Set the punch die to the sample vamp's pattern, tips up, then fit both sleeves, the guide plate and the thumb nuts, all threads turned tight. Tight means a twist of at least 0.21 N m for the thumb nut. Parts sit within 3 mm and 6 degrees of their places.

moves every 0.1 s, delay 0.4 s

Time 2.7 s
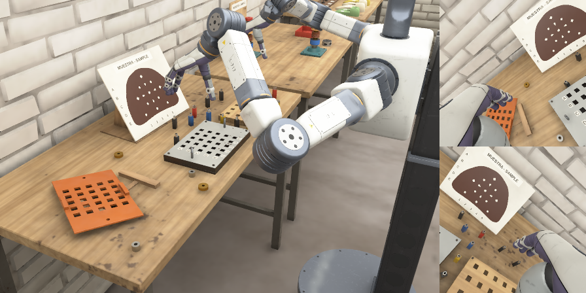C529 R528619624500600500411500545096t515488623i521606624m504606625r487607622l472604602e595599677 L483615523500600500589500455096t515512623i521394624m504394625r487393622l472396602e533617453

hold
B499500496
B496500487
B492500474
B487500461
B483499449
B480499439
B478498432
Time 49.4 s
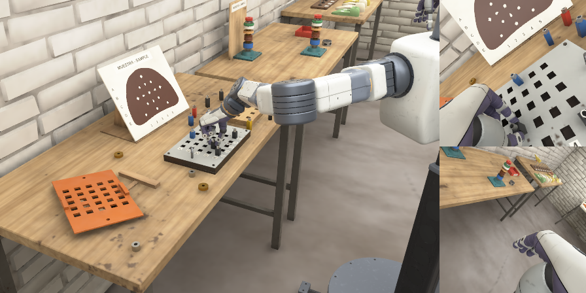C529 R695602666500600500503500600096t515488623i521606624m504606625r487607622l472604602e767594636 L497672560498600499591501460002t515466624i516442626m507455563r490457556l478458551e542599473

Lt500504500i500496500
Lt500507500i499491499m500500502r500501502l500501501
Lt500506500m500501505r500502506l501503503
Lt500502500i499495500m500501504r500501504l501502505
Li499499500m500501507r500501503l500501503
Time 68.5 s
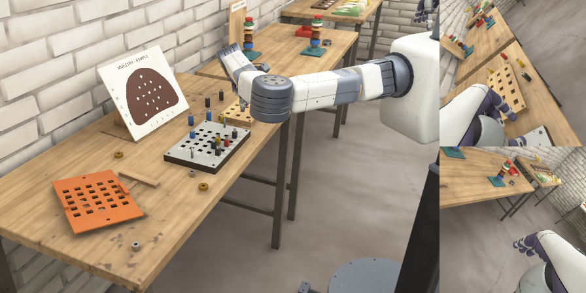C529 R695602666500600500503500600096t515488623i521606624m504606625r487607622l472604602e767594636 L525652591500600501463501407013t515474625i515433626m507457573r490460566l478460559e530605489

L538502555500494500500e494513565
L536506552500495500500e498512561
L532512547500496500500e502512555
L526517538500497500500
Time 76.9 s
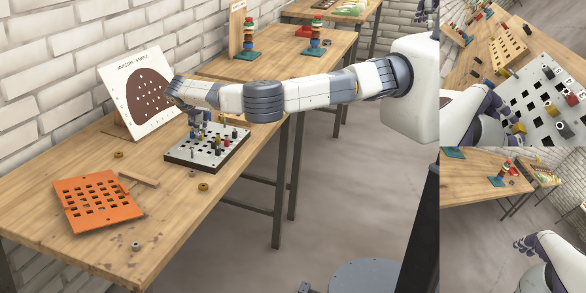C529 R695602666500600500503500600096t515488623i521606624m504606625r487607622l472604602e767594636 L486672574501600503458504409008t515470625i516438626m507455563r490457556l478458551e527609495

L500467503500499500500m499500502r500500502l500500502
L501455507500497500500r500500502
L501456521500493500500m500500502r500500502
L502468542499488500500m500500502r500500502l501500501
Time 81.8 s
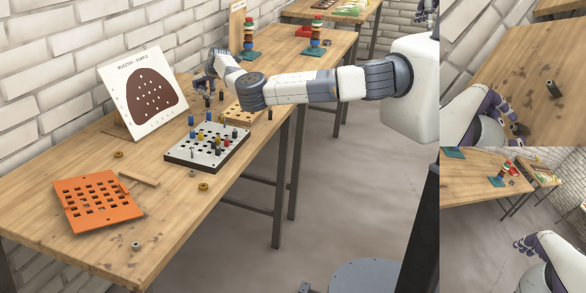C529 R695602666500600500503500600096t515488623i521606624m504606625r487607622l472604602e767594636 L490674654500600499556499417013t515473624i515433626m506456574r490460566l479461560e526627554

Lt500496500i501506500
Lt500496500i501507500
Lt500497499i500505498
Lt501492497i501509496m500500498r500500498l500499498
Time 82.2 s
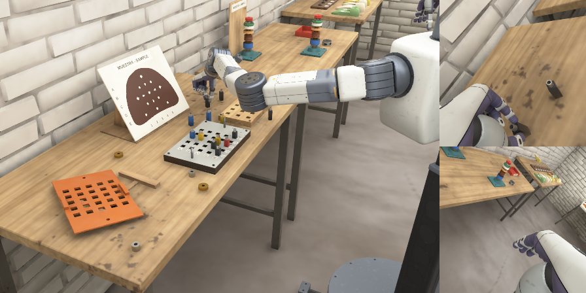C529 R695602666500600500503500600096t515488623i521606624m504606625r487607622l472604602e767594636 L490674654500600499556499417006t515468624i516439626m506456574r490460566l479461560e526627554

L500499500t501490496i502510495m500500497r500500497l501500497
L500487500t501488497i502510497m500500497
L500472498500498500500m500500497r500500497l501500497e496485498
L499456489500496500500m500500497r500500497
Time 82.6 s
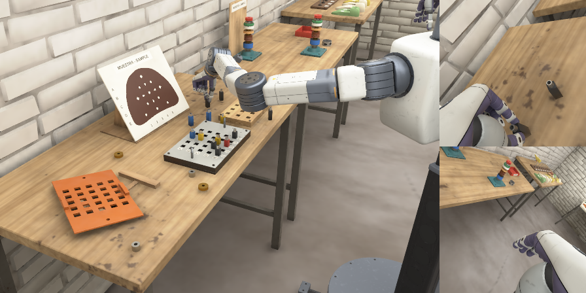C529 R695602666500600500503500600096t515488623i521606624m504606625r487607622l472604602e767594636 L490674654500600499556499417003t515468625i516443626m506456574r490460566l479461560e526627554

L498450476500494500500t501490497i501512496m500500497l500500498
L496455457500492500500m500500497r500500497l500500498
L494467441500490500500
L492482430500489500500i502511496m500500497r500499497l500499498
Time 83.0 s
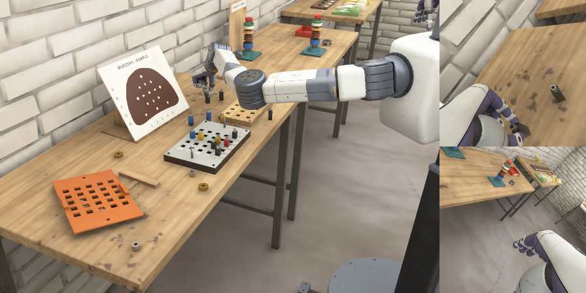C529 R695603666500600500503500600096t515488623i521606624m504606625r487607622l472604602e767594636 L490668654500600499557499418002t515466624i516442626m506456570r490460562l479461556e525625554

L492493427500488500500
L493499426500487499500
L493501426500487499500m500500497r500499498l500499498
L493501426500487499500
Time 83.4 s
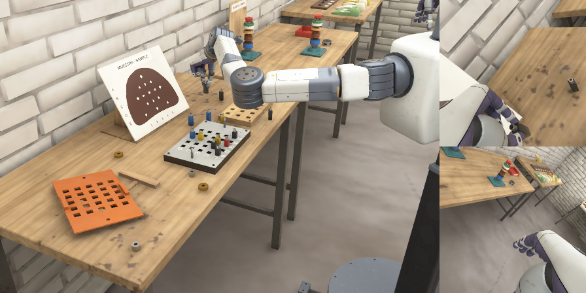C529 R695603666500600500503500600096t515488623i521606624m504606625r487607622l472604602e767594636 L489652636500600500566500425002t515467624i516443626m507456567r490460559l479461554e521618541

L493500425499487500500
L493501427499488500500m500499499r500498499l500499499
L493502429499490500500
L494507435500492499500e526477450
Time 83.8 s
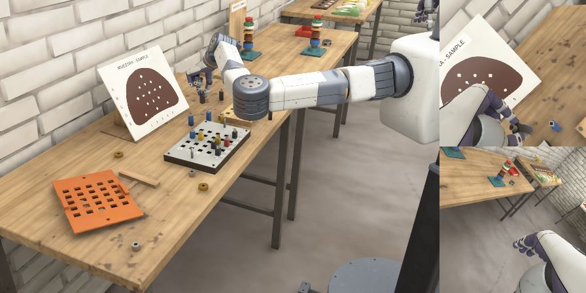C529 R695602666500600500503500600096t515488623i521606624m504606625r487607622l472604602e767594636 L486652608500600500578500437002t515467624i516443626m507456564r490459557l478459552e521615515

L495512444500493499500
L496522463500495499500
L497529479
L499530493
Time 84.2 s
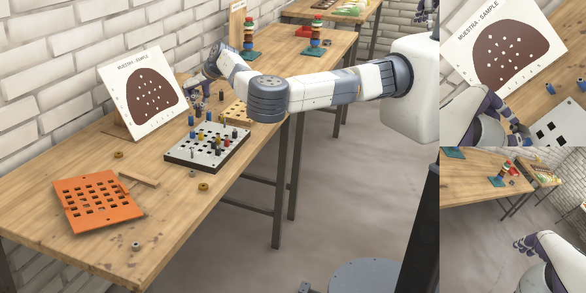C529 R695602666500600500503500600096t515488623i521606624m504606625r487607622l472604602e767594636 L484652580499600500587500450003t515467624i516443626m507455562r490457556l478458550e529605491

L500525498
L500514500
hold
L500500500
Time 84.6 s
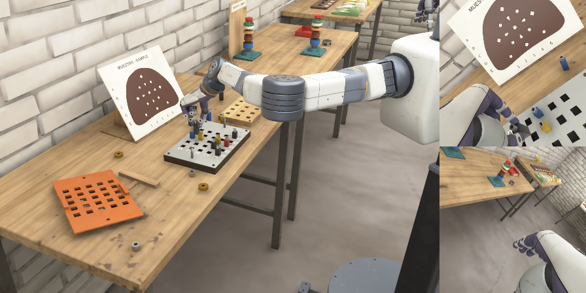C529 R695602665500600500503500600096t515488623i521606624m504606625r487607622l472604602e767594636 L482661567500600500589500455003t515467624i516443626m507455562r490457556l478458550e536600480

hold
hold
L500502501500497501500
L500504501500495501500
L500505501500495501500
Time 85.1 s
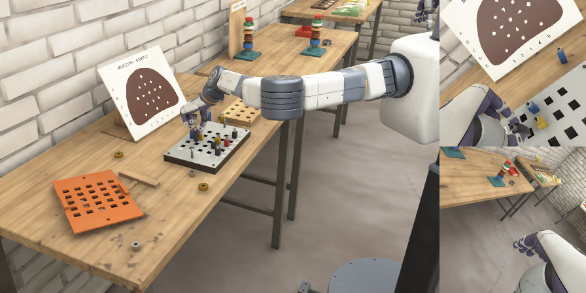C529 R695602666500600500503500600096t515488623i521606624m504606625r487607622l472604602e767594636 L482666567500600500589500455003t515467624i516443626m507455562r490457556l478458550e536600480

L500505501
L500506500
L500506500
L500507500
L500508500t502490497
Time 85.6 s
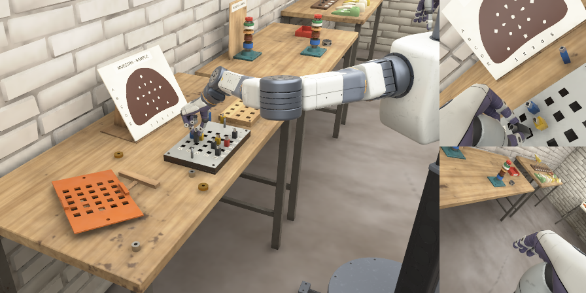C529 R695602666500600500503500600096t515488623i521606624m504606625r487607622l472604602e767594636 L482667567499600500591501459003t515467624i516443626m507455562r490457556l478458550e535600481

L500509500
L500508500
L500505500
hold
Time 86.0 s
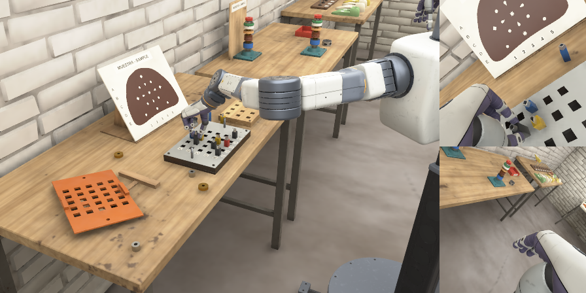C529 R695602666500600500503500600096t515488623i521606624m504606625r487607622l472604602e767594636 L482669567499600500592501460003t515467624i516443626m507455562r490457556l478458550e535601482

hold
L500500500t501495499i501505499
L500499500t500501500i500501500
Lt500502500i500498500
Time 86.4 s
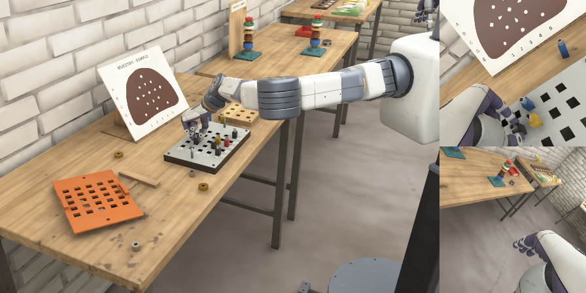C529 R695602666500600500503500600096t515488623i521606624m504606625r487607622l472604602e767594636 L482672567499600500592501460003t515467624i516443626m507455562r490457556l478458550e534601482

Lt500504500i499496500
Lt500507500i499490499m500500502r500501502l500501501
Lt500506500m500503504r500503503l501502505
Lt500502500i499495499m500501505r500502506l500501504
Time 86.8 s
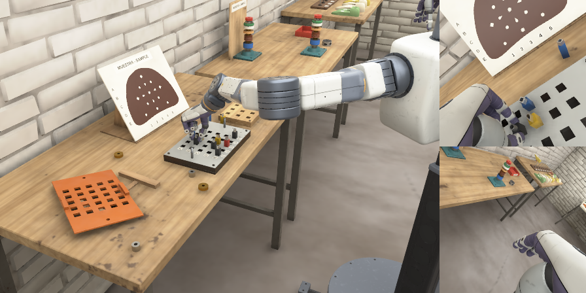C529 R695602666500600500503500600096t515488623i521606624m504606625r487607622l472604602e767594636 L482672567499600500592501460005t515468625i516442626m507455562r490457556l478458550e534601482

Lt500499500i500499500m500501508r500501504l501502506
L500493501r500500503
L501480501500502500500r500500502l501501504
L511471509500505500500m499500502r500500502
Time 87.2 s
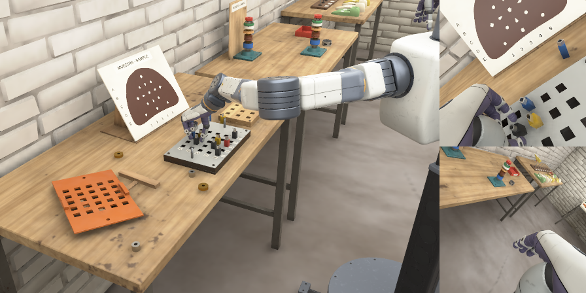C529 R695602666500600500503500600096t515488623i521606624m504606625r487607622l472604602e767594636 L482672567499600500592501460015t515475625i515433625m507456565r490459558l478460553e534601482

L527469522500511500500m499500502r500500502
L543477536500517499500r500500502l500500501
L551487544499522499500r500500502
L555495548500526500500
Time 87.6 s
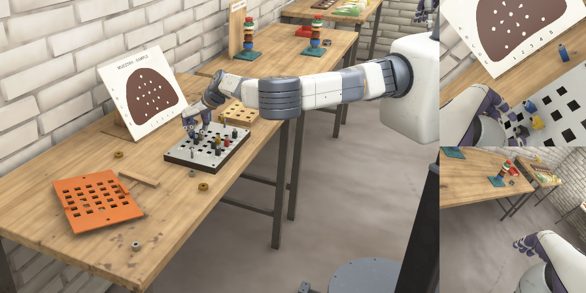C529 R695602666500600500503500600096t515488623i521606624m504606625r487607622l472604602e767594636 L482668567499600500591501458013t515473625i515433626m507457572r490459562l479461558e535601482

L557499549500529500500r500500502
L557500548500531499500
L557500548500531499500
L557500548500531499500
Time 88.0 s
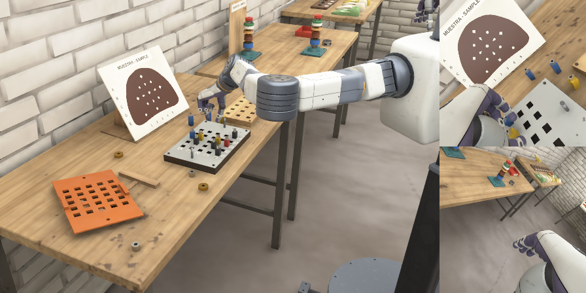C529 R695602666500600500503500600096t515488623i521606624m504606625r487607622l472604602e767594636 L499660581499600499579500438013t515473625i515433626m506457573r490459565l479461559e533602483

L556501548500529500500e483518543
L554501546500527500500m500500501e486517546
L550502542501523500500
L543506535500518499500
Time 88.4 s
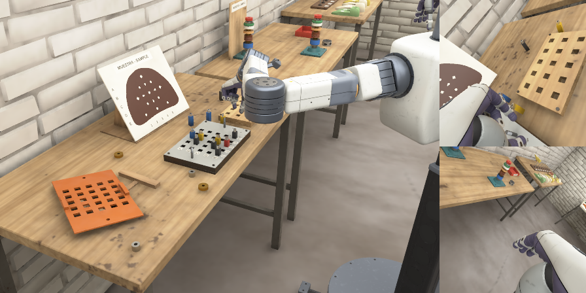C529 R695602665500600500503500600096t515488623i521606624m504606625r487607622l472604602e767594636 L521659600499600500548500412013t515473625i515433626m506457573r490460566l479461559e528607494

L535510529500513499500
L525513522500509499500
L515517514501506500500
L507515506
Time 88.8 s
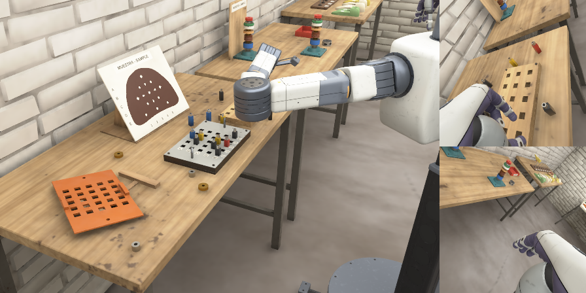C529 R695603666500600500503500600096t515488623i521606624m504606625r487607622l472604602e767594636 L541660617499600500515500401013t515473625i515433626m506457574r490460566l479461559e522614511

L502509501500501500500
L501502500
hold
hold
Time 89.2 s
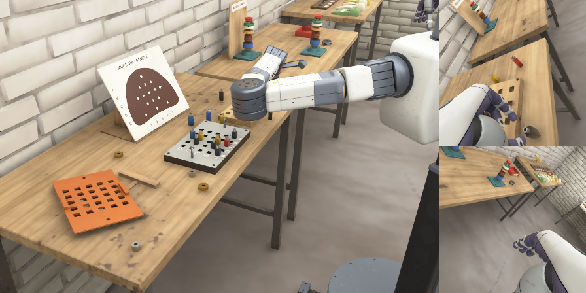C529 R695603666500600500503500600096t515488623i521606624m504606625r487607622l472604602e767594636 L550665625500600500503500400013t515473625i515433626m506457574r490460566l479461559e521620523

L500507500501499500500
L500514500
L500518500500499500500
L500516500
L500512500
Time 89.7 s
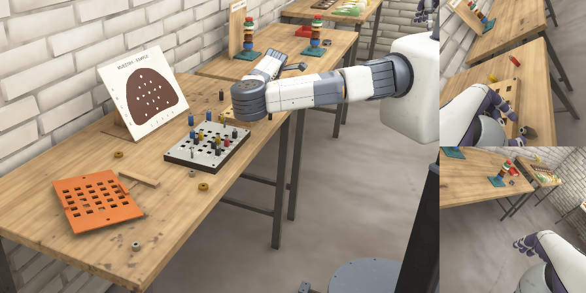C529 R695602666500600500503500600096t515488623i521606624m504606625r487607622l472604602e767594636 L550667625500600500503500400013t515473625i515433626m506457574r490460566l479461559e521621523

L500508500
hold
hold
hold
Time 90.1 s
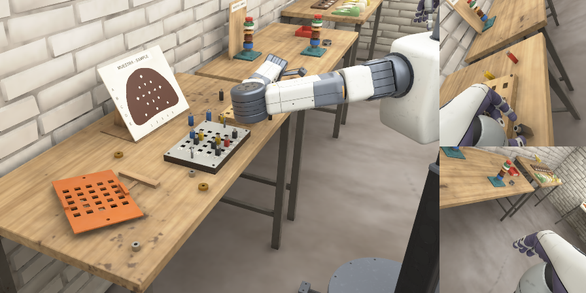C529 R695602666500600500503500600096t515488623i521606624m504606625r487607622l472604602e767594636 L550672625500600500504500400013t515473625i515433626m506457574r490460566l479461559e521622523

Lt500494500i500505500
hold
Li500506500
Lt500495500i500506500
Lt500495500i501506500
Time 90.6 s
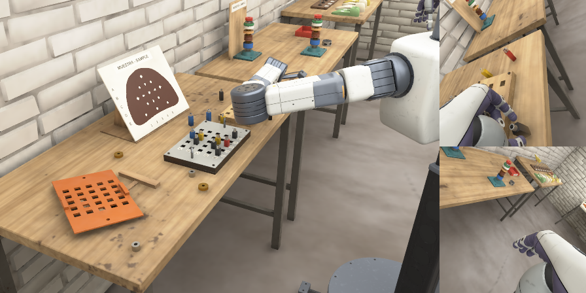C529 R695602666500600500503500600096t515488623i521606624m504606625r487607622l472604602e767594636 L550674625500600500504500400013t515473625i515433626m506457574r490460566l479461559e521623523

Lt500495500i501506500
Lt500496498i500504498r500500499
Lt501492497i501508497m500500497r500500497l500500498
L500499500t501490496i501510496l501500497
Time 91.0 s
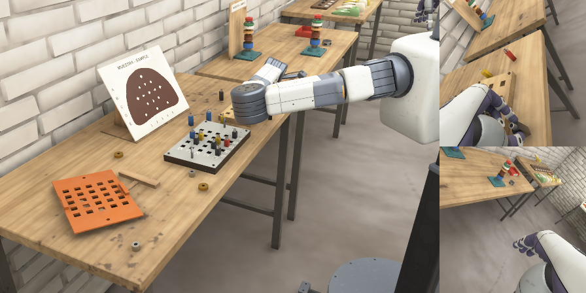C529 R695602666500600500503500600096t515488623i521606624m504606625r487607622l472604602e767594636 L550674625500600500504500400004t515467625i516439626m506457574r490460566l479461559e521623523

L500488500500499500500t501489497m500500497r500500497
L498474498500497500500m500500497r500500497l501499497
L490460493500492500500m500500497
L479454485500486500500t501490497m500500497r499500497l500500498
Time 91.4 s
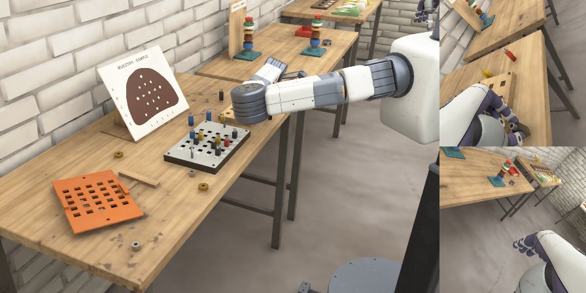C529 R695602666500600500503500600096t515488623i521606624m504606625r487607622l472604602e767594636 L550674625500600500504500400002t515466625i516441626m506457574r490460565l479461559e521623523

L464460474500480500500m500500497r499500497l500500498
L453473465500477500500
L445487460500474499500m500500497r500499497l500499498
L443495459500472500500
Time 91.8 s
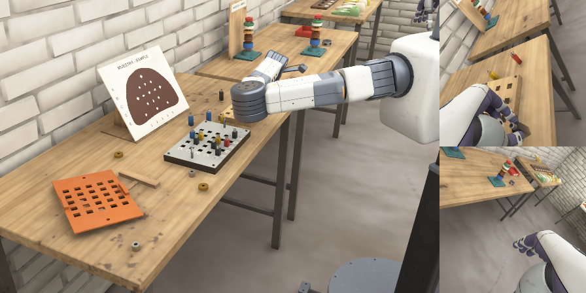C529 R695603666500600500503500600096t515488623i521606624m504606625r487607622l472604602e767594636 L549666624500600500509500400001t515465624i516441626m506456570r491460562l479460555e521621522

L442499459500470500500m500500497r500499498l500499498
L442500459499470500500
L442501459499471500500
L445502460499473500500m500499498r500499499l500499499
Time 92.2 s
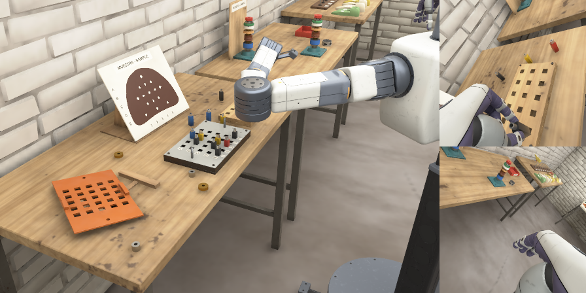C529 R695602666500600500503500600096t515488623i521606624m504606625r487607622l472604602e767594636 L533654612500600500537500407001t515465624i516441626m506456567r490460559l479460553e523613508

L450506463500477501500
L456510468500481501500
L466517475500486501500
L476522483499490500500
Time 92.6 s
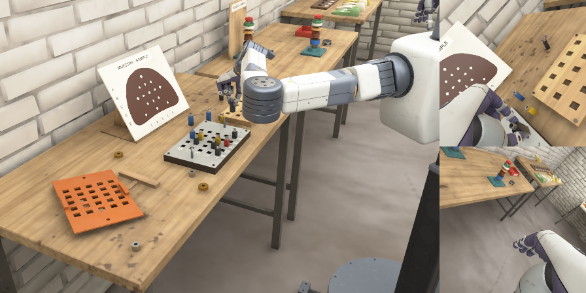C529 R695602666500600500503500600096t515488623i521606624m504606625r487607622l472604602e767594636 L510654596501600500570500429002t515465624i516441626m506456564r490459557l478459551e527608495

L487524491499494500500
L494521496500497500500
L499513499
L500505500
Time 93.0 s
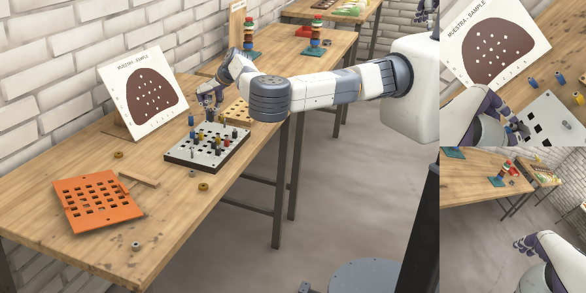C529 R695602665500600500503500600096t515488623i521606624m504606625r487607622l472604602e767594636 L493658584500600500587500450002t515465624i516441626m506455563r490458556l478458551e530604489

hold
hold
hold
L501501500500498503500
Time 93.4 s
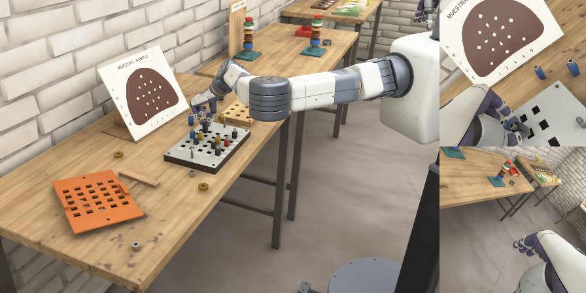C529 R695602666500600500503500600096t515488623i521606624m504606625r487607622l472604602e767594636 L489666581500600500589500455002t515465624i516441626m506455563r490458556l478458551e530604489

L502503499501498505500
L502505499
L501505499
L500505500
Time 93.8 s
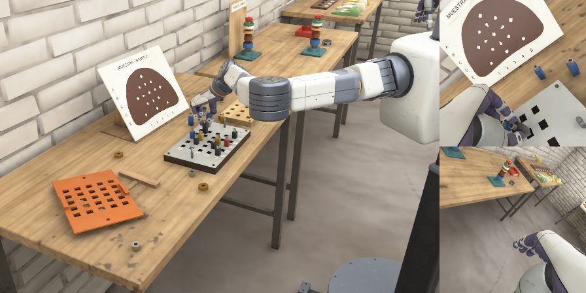C529 R695602666500600500503500600096t515488623i521606624m504606625r487607622l472604602e767594636 L489666581500600500589500455002t515465624i516441626m506455563r490458556l478458551e530605489

L500506500
L500507500
L500508500
L500509500
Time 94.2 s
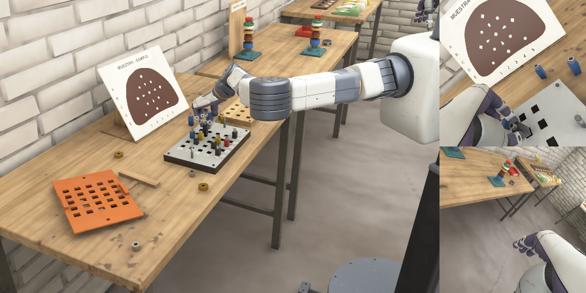C529 R695602666500600500503500600096t515488623i521606624m504606625r487607622l472604602e767594636 L490668581496600501590504457002t515465624i516441626m506455563r490458556l478458551e530604489

L500508500
L500506500
hold
L500500500
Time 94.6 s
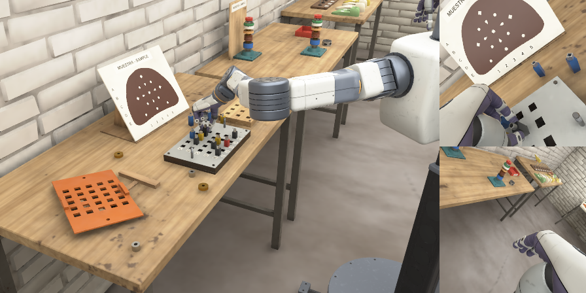C529 R695602666500600500503500600096t515488623i521606624m504606625r487607622l472604602e767594636 L490670581496600501590504457002t515465624i516441626m506455563r490458556l478458551e530605489

hold
hold
L500499500t501495499i501505499
Lt500499500i500501500
Lt500502500i500498500
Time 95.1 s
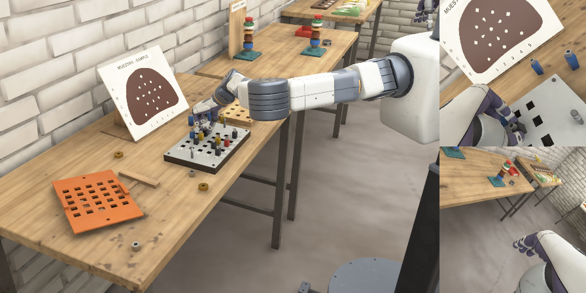C529 R695602666500600500503500600096t515488623i521606624m504606625r487607622l472604602e767594636 L490672581496600501590504456002t515465624i516441626m506455563r490458556l478458551e530605490

L500499500t500504500i499496500
Lt500507499i499493499m500500502r500501502l500501501
Lm500503504r500503503l501503503
Lt500504500m500500505r500501506l500501504
Lm500500504r500501504l500501503
L500491500m500499507r500500503l501500506
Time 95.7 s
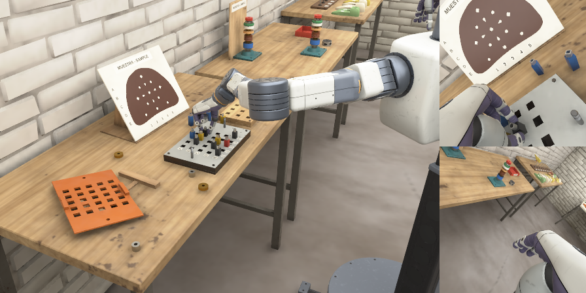C529 R695602666500600500503500600096t515488623i521606624m504606625r487607622l472604602e767594636 L490672581496600501590504457007t515468625i515438626m506455563r490458556l478458551e530605490

L500479501r500500502
L502470511500501500500m500500505r500500502
L505468527500504500500r500500502
L508474546500509499500r500500502
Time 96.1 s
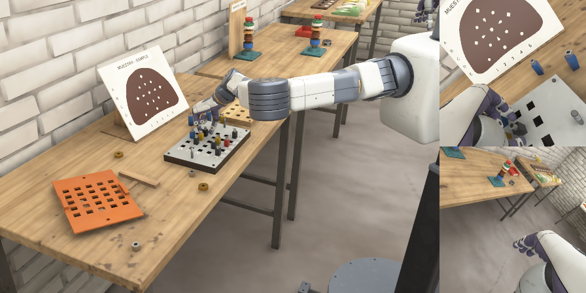C529 R695602666500600500503500600096t515488623i521606624m504606625r487607622l472604602e767594636 L490672581496600501590504457014t515473624i515432625m506456568r490460561l478460555e530605490

L509485560500512499500m500500501r500500502e482522545
L510494568500514499500e482521554
L511498570500516500500e485517559
L512499570499517500500e489516560
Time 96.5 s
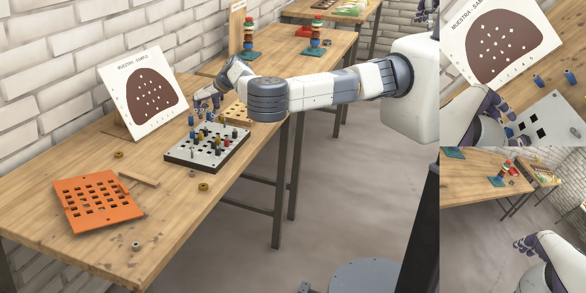C529 R695602665500600500503500600096t515488623i521606624m504606625r487607622l472604602e767594636 L491661587496600501589504454014t515474624i515432625m506456573r490460564l479460559e529606491

L512500569499518499500
L512500569500518499500
L511500569500518499500
L511500568500517500500
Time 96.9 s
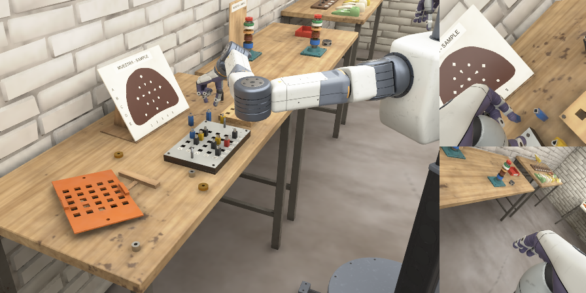C529 R695603666500600500503500600096t515488623i521606624m504606625r487607622l472604602e767594636 L495658613498600501578503437014t515473624i515432625m506457574r490460566l479460559e522614510

L511501566500516500500
L511503562500514500500
L509505555500511500500
L507509545500509500500
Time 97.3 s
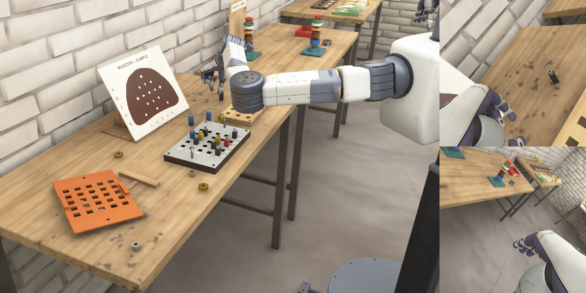C529 R695602665500600500503500600096t515488623i521606624m504606625r487607622l472604602e767594636 L499658639500600500561501420014t515473624i515432625m506457574r490460566l479460559e521619534

L505513536501507500500
L504516525501504500500
L502518514500502500500
L501514505500501501500
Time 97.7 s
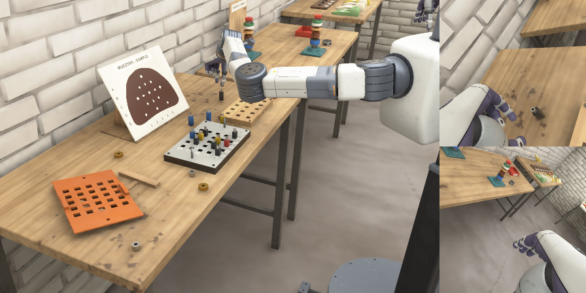C529 R695603666500600500503500600096t515488623i521606624m504606625r487607622l472604602e767594636 L503660663500600499546499411014t515473624i515432625m506457574r490460566l479460559e526621557

hold
hold
L499500500
hold
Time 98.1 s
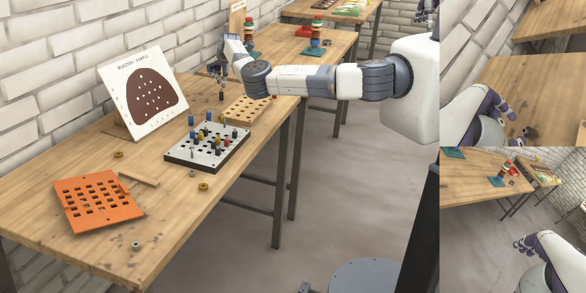C529 R695603666500600500503500600096t515488623i521606624m504606625r487607622l472604602e767594636 L504666671500600499540499409014t515473624i515432625m506457574r490460566l479460559e531623568

hold
L500507500500503499500
L500514499500505499500
L500518499e501505499
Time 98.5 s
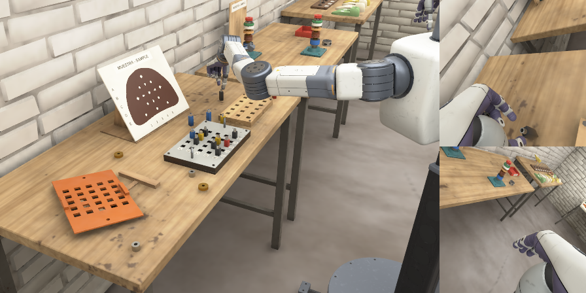C529 R695602665500600500503500600096t515488623i521606624m504606625r487607622l472604602e767594636 L504667671500600500540500408014t515473624i515432625m506457574r490460566l479460559e531624569

L500516500e501503499
L500512500
L501508500
hold
